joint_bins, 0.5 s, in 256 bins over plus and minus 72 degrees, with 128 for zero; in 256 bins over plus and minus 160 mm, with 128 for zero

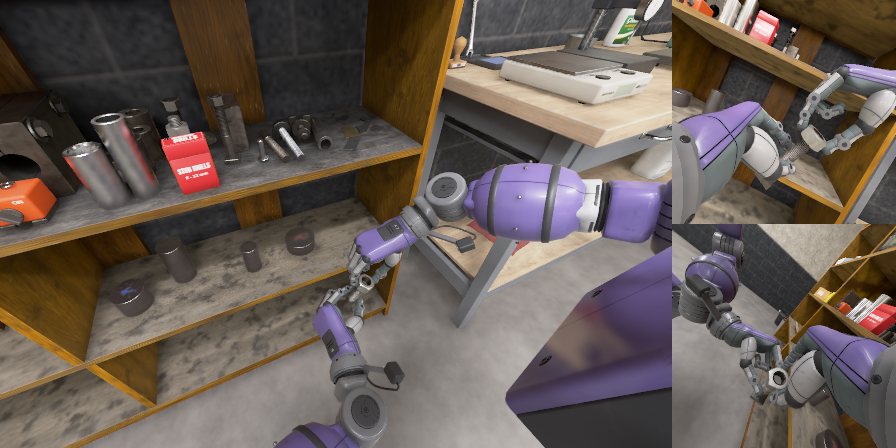R joints 50 79 -33 101 -47 50 91, 449 -287 637, 13 27 -95, 26 92 30, 21, tips 15 18 125, 15 65 126, 6 43 74, -10 41 66. L joints 61 -6 -85 71 -72 -56 162, 460 -267 585, 48 -81 -33, -86 -37 -35, 13, tips 14 -26 124, 25 -54 125, 7 -55 126, -11 -44 55. Torso joints 199. Head -36 42. Camera 215 -50 1083, 60 -44 -67, -59 -81 0

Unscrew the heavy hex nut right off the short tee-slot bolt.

168 98 116 108 89 206 68 8 129 139 126 129 120 125 128 128 125 128 128 126 128 128 128 128 128 128 128 1 128 128 128 128 128 128 128 128 128 128 128 128 128 128 128
